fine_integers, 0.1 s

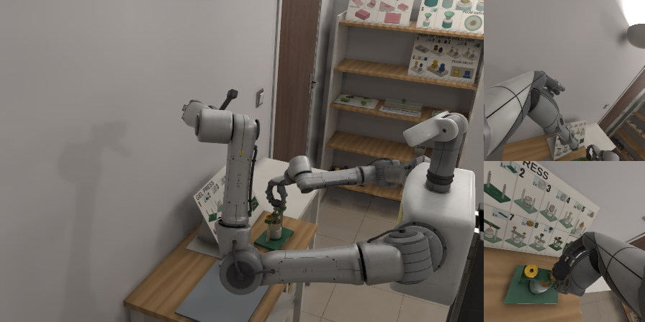R 637 -460 189, -2 -1 -100, 88 -48 -1, 44, tips 14 21 134, 26 80 135, 7 80 136, -11 47 61. L 650 108 768, -4 -89 -45, -98 13 -16, 104, tips 9 10 133, 25 -112 135, 7 -113 135, -11 -113 131. Base. Camera 102 1242 1252, 34 -83 -44, -92 -39 3
63686,-46025,18887,-27019,-16015,325,4361,1363,2066,13436,2577,8050,13547,673,8045,13551,-1076,4673,6051,65045,10844,76816,13776,-17276,10209,10370,877,989,13310,2491,-11247,13484,650,-11255,13531,-1137,-11326,13128,0,0,0

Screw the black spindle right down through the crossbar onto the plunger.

63767,-46040,18931,-22127,-22210,110,5355,1265,1573,13435,2577,8501,13593,672,8560,13551,-1076,4423,6551,65077,10821,76765,13770,-17258,10211,10370,877,987,13311,2492,-11248,13484,650,-11252,13532,-1137,-11325,13128,-2,0,-2
